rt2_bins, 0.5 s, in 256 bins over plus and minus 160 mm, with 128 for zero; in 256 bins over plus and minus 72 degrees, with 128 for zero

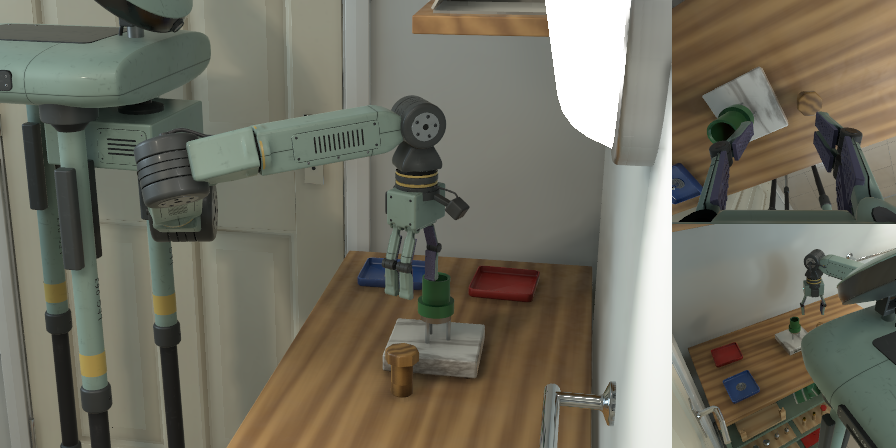R 671 -127 169, 0 0 -100, -34 -94 0, 76. Base. Camera 1030 -1640 776, -29 90 -32, 95 30 -1

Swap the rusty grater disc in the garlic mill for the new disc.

0 137 188 130 128 129 33 93 128 128 128
